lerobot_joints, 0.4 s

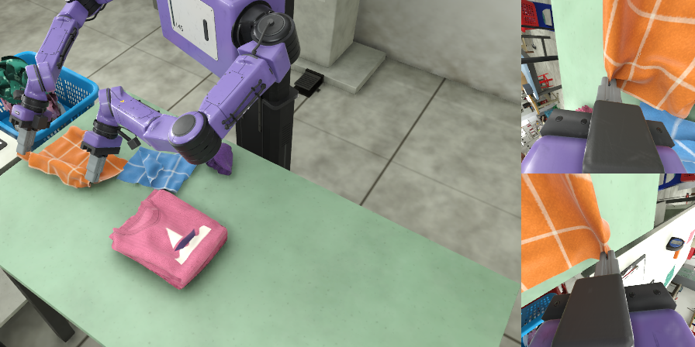R joints 40 53 120 102 -127 -59 -37, 596 -219 853, 62 17 -77, 74 20 64, 2. L joints 72 14 77 98 -115 -107 55, 502 -1 852, 62 17 -77, -74 -20 -64, 2. Torso joints 784. Base. Camera 720 919 1835, -43 -48 -76, -74 67 0
{"right_j1.pos": 40.1, "right_j2.pos": 52.9, "right_j3.pos": 120.3, "right_j4.pos": 102.5, "right_j5.pos": -127.0, "right_j6.pos": -58.7, "right_j7.pos": -37.0, "right_grip.pos": 2, "left_j1.pos": 71.9, "left_j2.pos": 13.6, "left_j3.pos": 76.5, "left_j4.pos": 98.5, "left_j5.pos": -115.1, "left_j6.pos": -106.9, "left_j7.pos": 54.5, "left_grip.pos": 2, "t1.pos": 784.3, "forward.pos": 0.0, "left.pos": 0.0, "turn_left.pos": 0.0}

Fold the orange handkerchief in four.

{"right_j1.pos": 38.0, "right_j2.pos": 53.7, "right_j3.pos": 119.8, "right_j4.pos": 102.8, "right_j5.pos": -131.6, "right_j6.pos": -54.9, "right_j7.pos": -35.9, "right_grip.pos": 0, "left_j1.pos": 70.9, "left_j2.pos": 12.5, "left_j3.pos": 74.6, "left_j4.pos": 98.3, "left_j5.pos": -117.0, "left_j6.pos": -107.8, "left_j7.pos": 57.3, "left_grip.pos": 0, "t1.pos": 784.3, "forward.pos": 0.0, "left.pos": 0.0, "turn_left.pos": 0.0}
